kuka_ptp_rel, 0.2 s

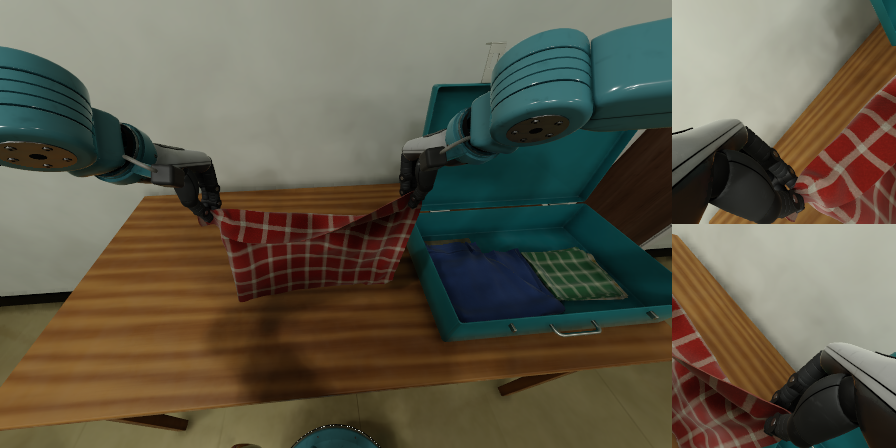R joints 138 41 -119 123 80 -57 71, 473 -130 333, 0 1 -100, 97 26 0, 0, tips 14 38 125, 23 50 125, 3 48 126. L joints 128 60 -106 132 74 -74 71, 446 211 328, 1 0 -100, -100 9 -1, 0, tips 15 -37 125, 22 -50 125, 4 -51 126. Torso joints 299. Base. Head 0 46. Camera 152 0 596, 70 0 -72, 0 -100 0

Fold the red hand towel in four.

R: PTP_REL {A1 -0.01, A2 1.30, A3 0.26, A4 0.15, A5 0.63, A6 0.63, A7 -0.61}
R: GRIP(0.4)
L: PTP_REL {A1 -1.02, A2 0.36, A3 -0.61, A4 0.59, A5 -1.76, A6 0.17, A7 0.33}
